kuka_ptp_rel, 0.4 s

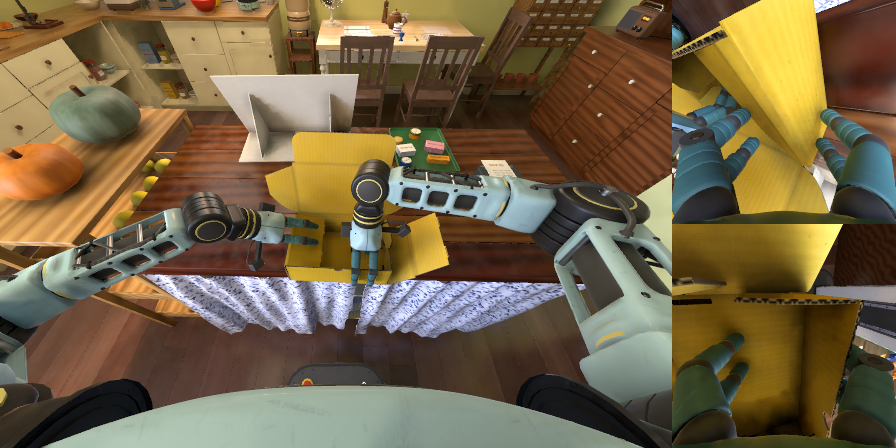R joints 78 31 -91 104 93 -89 -103, 364 -64 930, -27 2 -96, -96 6 27, 81, tips 19 -49 131, 19 48 131, -19 48 131, -19 -49 131. L joints 42 61 -59 128 68 -49 -49, 433 83 966, 34 -61 -72, 40 78 -48, 72, tips 18 46 131, 19 -43 131, -19 -36 132, -19 45 132. Torso joints 733. Base. Head -1 54. Camera 121 0 1424, 59 -1 -80, -1 -100 0

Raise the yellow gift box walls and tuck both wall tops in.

R: PTP_REL {A1 -0.04, A2 0.00, A3 -0.05, A4 0.01, A5 -0.06, A6 0.06, A7 0.00}
R: GRIP(79.6)
R: SET_thumb({thumb_x 0.0, thumb_y 1.0, thumb_z 0.8})
R: SET_middle({middle_x 0.0, middle_y -0.9, middle_z 0.8})
R: SET_ring({ring_x 0.0, ring_y 0.9, ring_z 0.0})
L: PTP_REL {A1 6.52, A2 -6.61, A3 -1.60, A4 -7.16, A5 10.87, A6 -15.37, A7 7.55}
L: GRIP(54.3)
L: SET_thumb({thumb_x 0.0, thumb_y -4.5, thumb_z 0.0})
L: SET_index({index_x 0.0, index_y 5.1, index_z -0.8})
L: SET_middle({middle_x 0.0, middle_y 5.0, middle_z -1.3})
L: SET_ring({ring_x 0.0, ring_y -7.3, ring_z -1.1})
